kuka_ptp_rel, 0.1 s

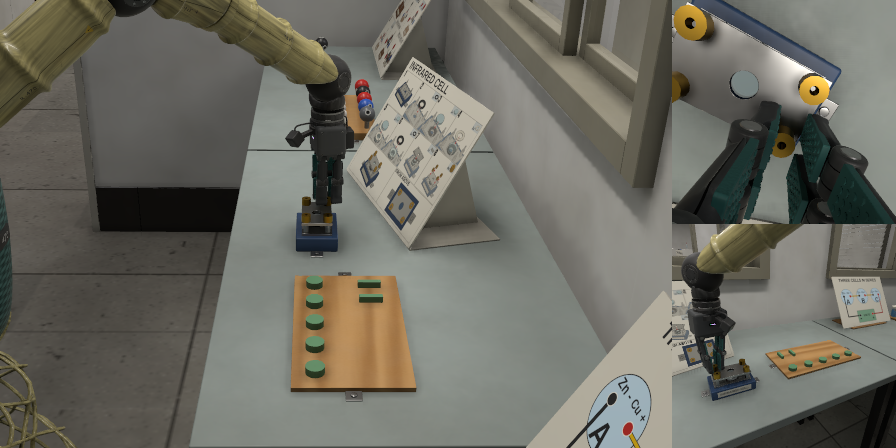R joints 134 -15 36 78 -19 -57 36, 753 229 80, 1 1 -100, -17 99 0, 18. Torso joints 467. Camera 681 -1275 728, 6 90 -43, 100 -5 2

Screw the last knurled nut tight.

PTP_REL {A1 0.49, A2 0.13, A3 0.21, A4 0.02, A5 0.14, A6 -0.44, A7 -0.02}
GRIP(17.4)
